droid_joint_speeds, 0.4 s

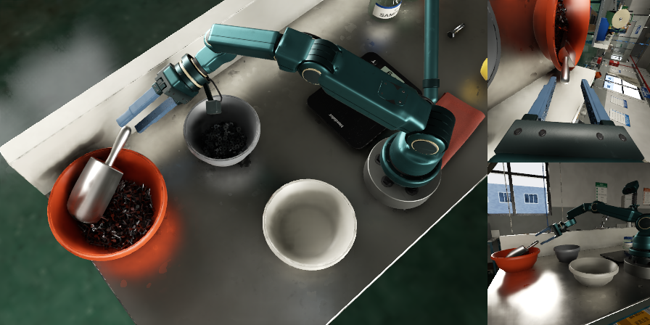R joints 18 62 43 69 50 -2, 544 -15 131, 75 51 -42, 31 30 90, 50. Camera 263 419 936, 7 -41 -91, -100 -9 -3

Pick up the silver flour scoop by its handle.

[0.01, 0.03, -0.05, 0.00, 0.02, 0.01, 0.37]
